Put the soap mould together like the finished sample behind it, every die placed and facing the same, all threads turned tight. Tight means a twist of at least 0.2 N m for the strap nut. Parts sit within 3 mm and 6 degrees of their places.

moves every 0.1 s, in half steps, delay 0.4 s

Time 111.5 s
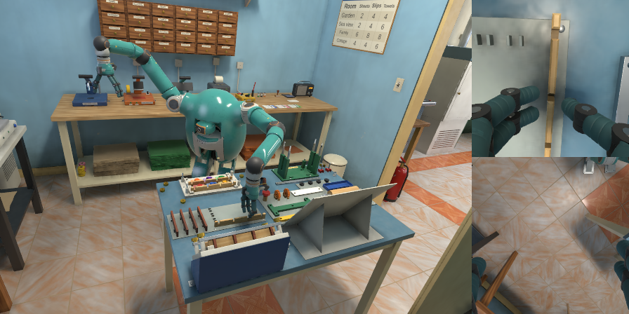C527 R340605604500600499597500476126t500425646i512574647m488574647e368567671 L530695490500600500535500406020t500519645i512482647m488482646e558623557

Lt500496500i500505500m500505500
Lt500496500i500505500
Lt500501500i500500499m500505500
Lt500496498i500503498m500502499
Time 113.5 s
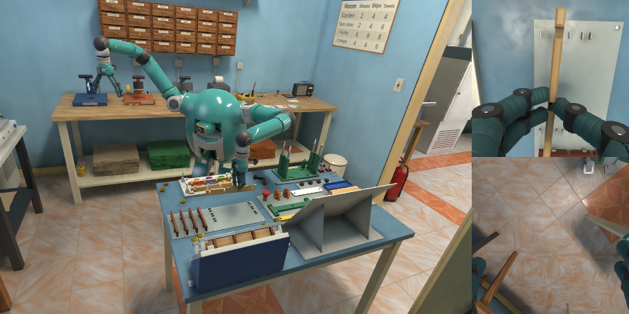C527 R340605604500600499597500476126t500425646i512574647m488574647e368567671 L515676518501600501536501407001t500510645i512492646m488492646e571607566

L441502606e471490488
L443502605504498499500e462488483
L446510600
L452520589
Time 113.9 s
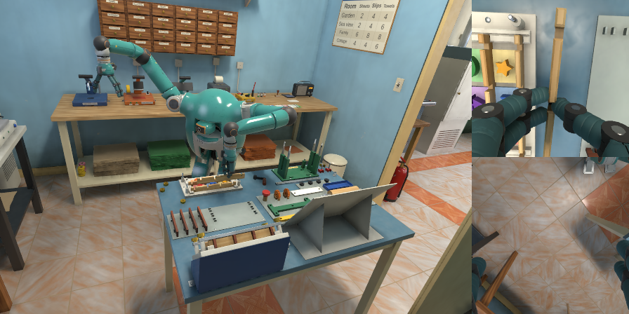C527 R340605604500600499597500476126t500425646i512574647m488574647e368567671 L504676539502600502536501407001t500510645i512492646m488492646e570605566

L467536563503500500500
L482550534
L492552515
L497546505501500502500
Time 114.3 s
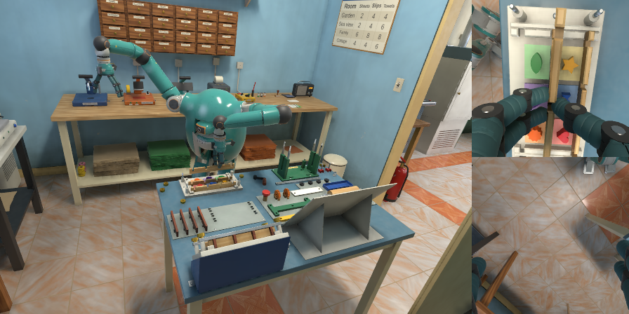C527 R340605604500600499597500476126t500425646i512574647m488574647e368567671 L492677562504600504537502407001t500510645i512492646m488492646e562603563

L500526500
L502508499
hold
L500500500
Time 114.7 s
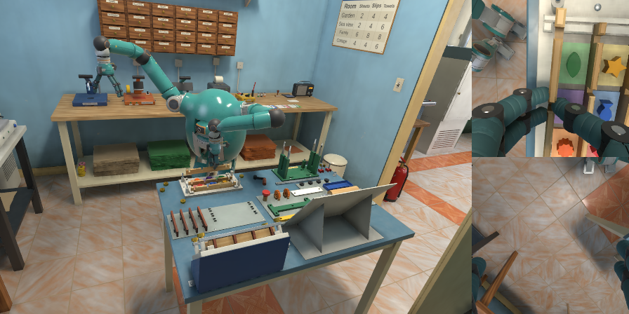C527 R340605604500600499597500476126t500425646i512574647m488574647e368567671 L487686572504600505537503407001t500510645i512492646m488492646e555608559

L500500500
L502506499504496502500
L502512499507494502500
L502516499504496502500
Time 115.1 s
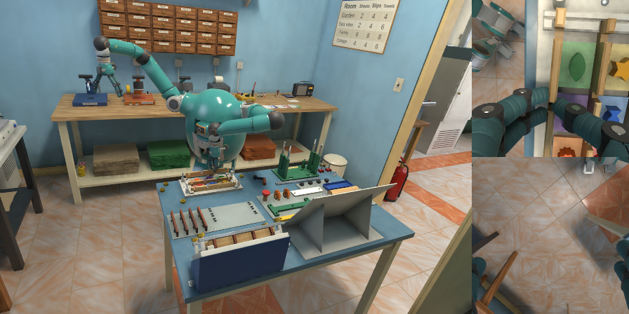C527 R340605604500600499597500476126t500425646i512574647m488574647e368567671 L487690572503600505537504407001t500510645i512492646m488492646e555610558

L500516500501498502500
L500514500
L499512498
L500514500498500504500
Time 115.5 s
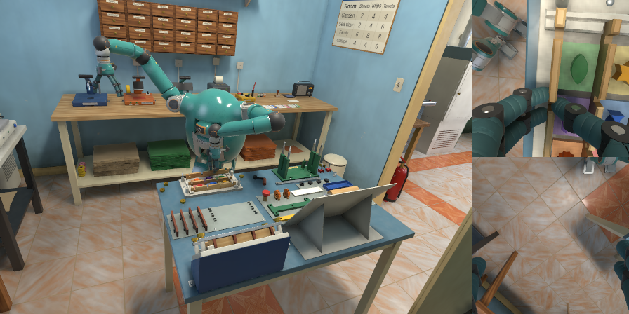C527 R340605604500600499597500476126t500425646i512574647m488574647e368567671 L487692571502600509540507409001t500510645i512492646m488492646e556612558

L503516500497500508500e517502504
L503510500
hold
hold
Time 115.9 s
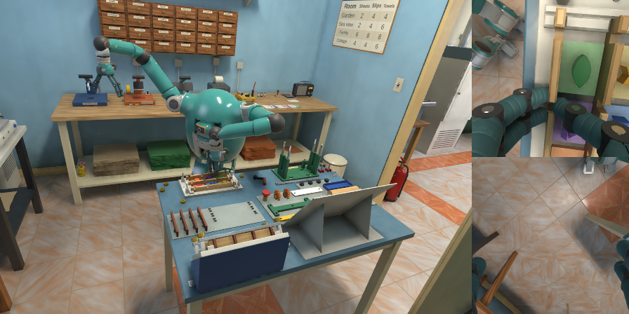C527 R340605604500600499597500476126t500425646i512574647m488574647e368567671 L487695571502600509540507409001t500510645i512492646m488492646e556613558

hold
Lt500486493i500512495m500512494
Lt500495498i500504498m500504498
Lt500501500i500499500m500499500
Lt500502500i500498500m500498500
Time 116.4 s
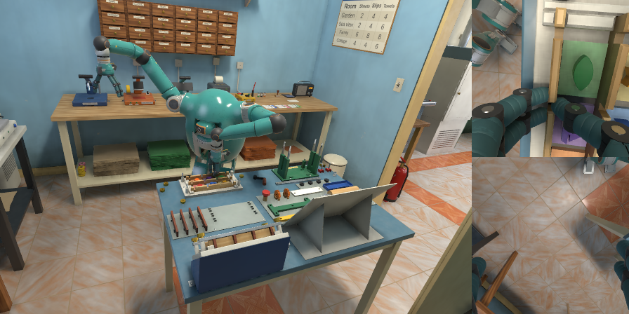C527 R340605604500600499597500476126t500425646i512574647m488574647e368567671 L487696571498600507540507409001t500510645i512492646m488492646e558613558

Lt500503500i500497500m500497500
Lt500504500i500496500m500496500
Lt500506500i500493500m500494500
Lt500504500
Li500496500m500497500
hold
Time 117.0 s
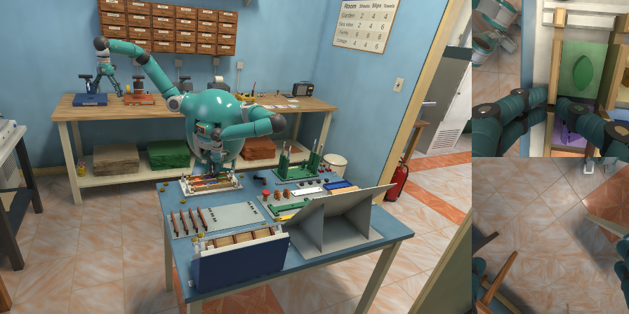C527 R340605604500600499597500476126t500425646i512574647m488574647e368567671 L487697571498600507540507409007t500513645i512489647m488489646e558613558

L500498500t500500501
L500480500
L503460497500502500500t500502500i500498500m500498500
L514448485498508501500t500502500
L528448468498518501500
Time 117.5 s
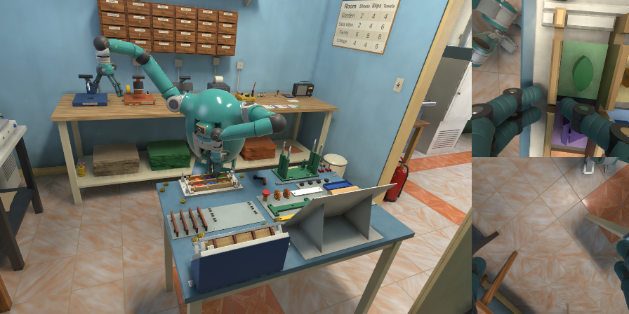C527 R340605604500600499597500476126t500425646i512574647m488574647e368567671 L487697571498600507540507409017t500517645i512483647m488484646e558614558

L551468443498536501500
L572490422497548503500
L583500413497554503500e563500536
L583500410496556501500
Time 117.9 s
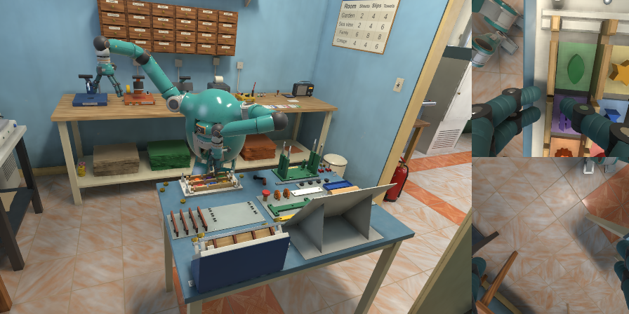C527 R340605604500600499597500476126t500425646i512574647m488574647e368567671 L488689570498600507537507408019t500519645i512482647m488482646e561610560

L582500411496556501500
L580502412496556501500
L580500412494556500500
L583500413494556500500
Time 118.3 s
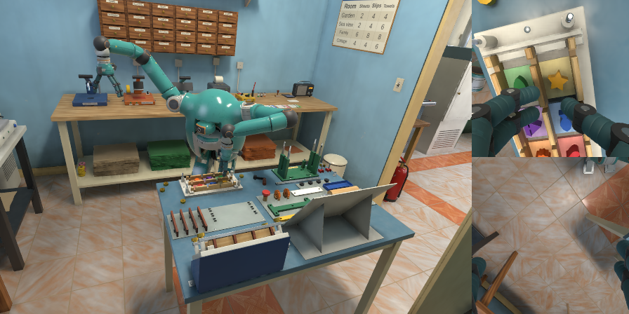C527 R340605604500600499597500476126t500425646i512574647m488574647e368567671 L505685552498600506500506400020t500519645i512481647m488482646e577608569

L582500411496556501500
L580500412496556501500e504506502
L580500412494556500500e496506495
L580500412496556498500e489510491
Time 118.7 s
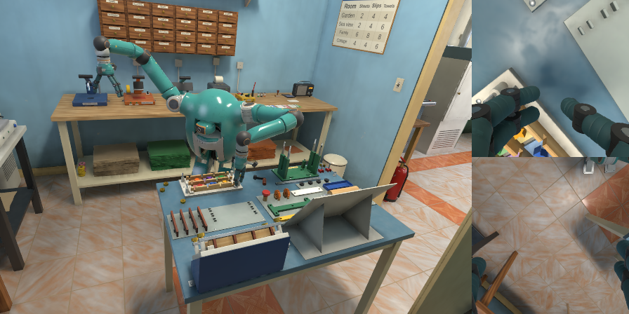C527 R340605604500600499597500476126t500425646i512574647m488574647e368567671 L521685535499600504465504407020t500519645i512481647m488482646e582610572

L579502416496554498500
L571500423496550498500
L554502443496538498500
L533500461497524500500
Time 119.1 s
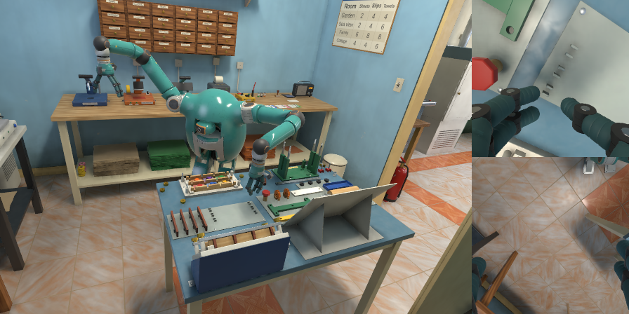C527 R340605604500600499597500476126t500425646i512574647m488574647e368567671 L539685516499600502430501429020t500519645i512481647m488482646e583612573

L516500481499512498500
hold
hold
hold
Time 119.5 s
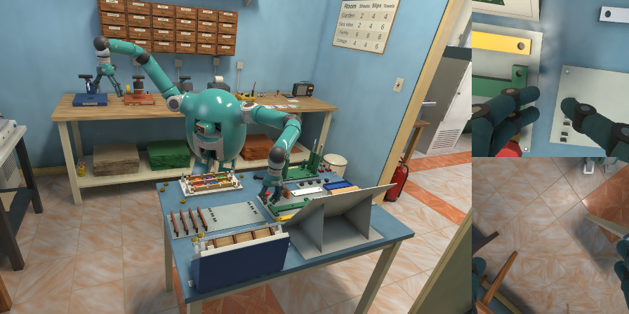C527 R340605604500600499597500476126t500425646i512574647m488574647e368567671 L554685500499600501409500458020t500519645i512481647m488482646e579616569

hold
B501498500
B503494500
B506489500
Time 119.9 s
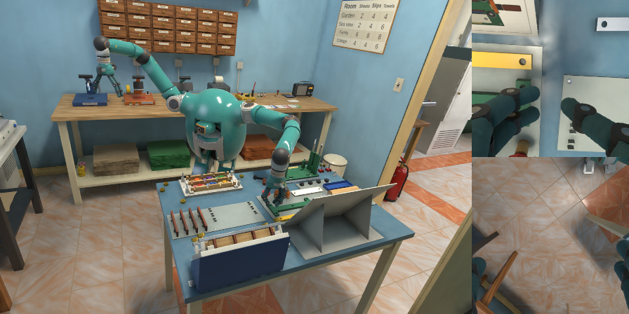C527 R340605604500600499597500476126t500425646i512574647m488574647e368567671 L556685497500600500407500463020t500519645i512481647m488482646e577617568

B509484500
B511480500
B512477500
B514474500
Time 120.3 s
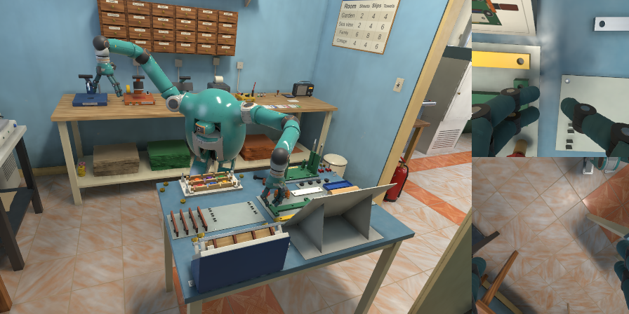C527 R339605604499600499597500476126t500425646i512574647m488574647e367567670 L555685497500600500407500463020t500519645i512481647m488482646e576616567

B516471500
B517468500
B518466500
B519464499
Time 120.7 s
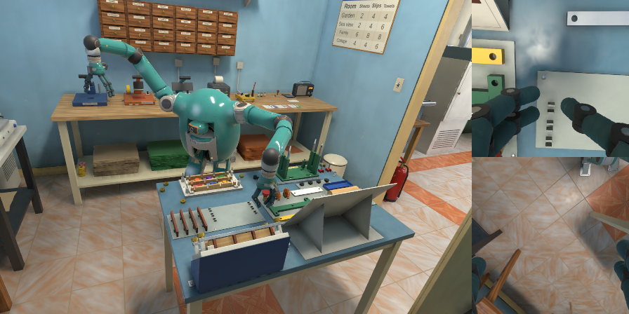C527 R328605601499600499597500476126t500425646i512574647m488574647e358567668 L544685494500600500407500463020t500519645i512481647m488482646e567617565

B520463499
B520463500
B520464500
B520464500
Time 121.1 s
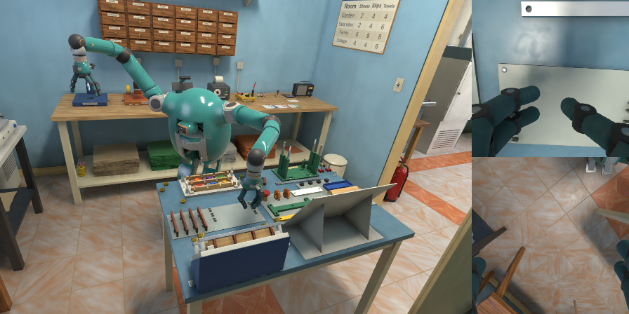C527 R310605597499600499597500476126t500425646i512574647m488574647e338567663 L526685489500600500407500463020t500519645i512481647m488482646e547616560

B519465500
B518467500
B517469500
B516471500
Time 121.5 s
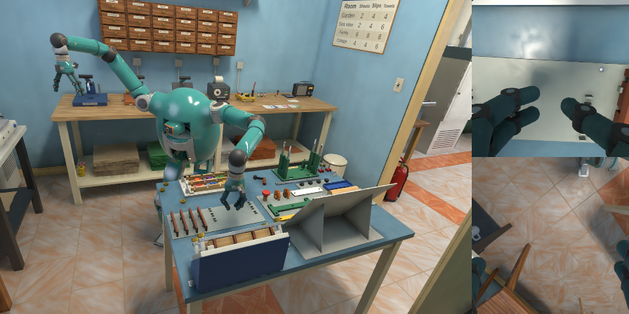C527 R294605592500600499597500476126t500425646i512574647m488574647e324567660 L510685485500600500407500463020t500519645i512481647m488482646e534617556

B514475500
B512478500
B509482500
B507486500
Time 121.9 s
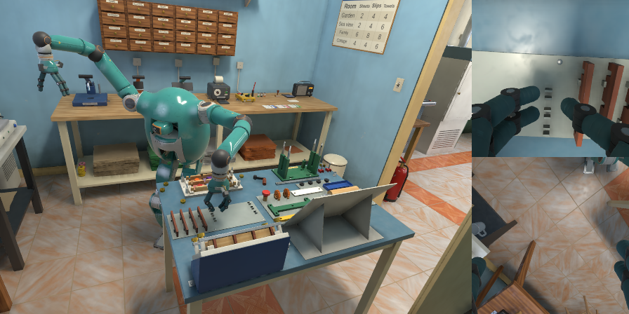C527 R278605588500600499597500476126t500425646i512574647m488574647e308567655 L494685481500600500407500463020t500519645i512481647m488482646e517616552

B505490500
B503495500
hold
hold
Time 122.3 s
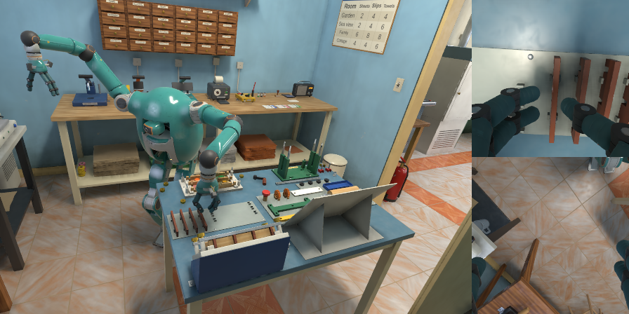C527 R267605585500600499597500476126t500425646i512574647m488574647e295567652 L483685478500600500407500463020t500519645i512481647m488482646e505616549

hold
hold
hold
L500496500
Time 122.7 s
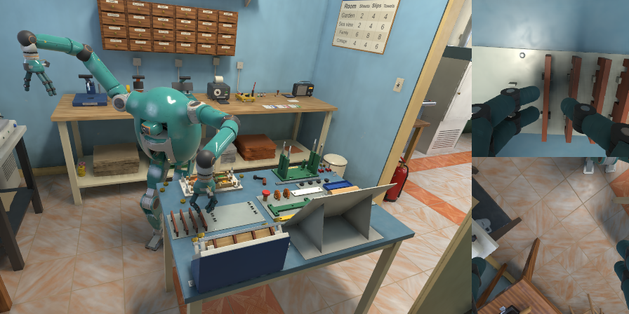C527 R266605585500600499597500476126t500425646i512574647m488574647e294567652 L482685478500600500407500463020t500519645i512481647m488482646e503616548

L503492500
hold
hold
hold
